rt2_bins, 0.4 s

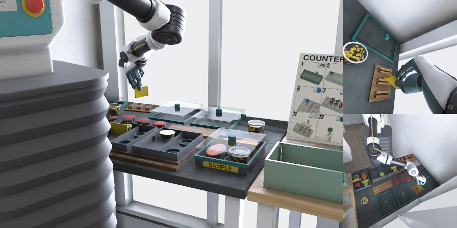R 388 -655 99, 2 -34 -94, 100 0 2, 0, tips 15 41 124, 24 53 126, 7 53 125, -10 41 57, -22 41 51. Base. Camera -847 279 439, 71 -64 -28, -67 -74 -2

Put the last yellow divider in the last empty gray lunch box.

0 124 144 133 129 135 75 255 128 128 128 128 128 128 128 128 128 128 129 127 128 129 128 128 128 128
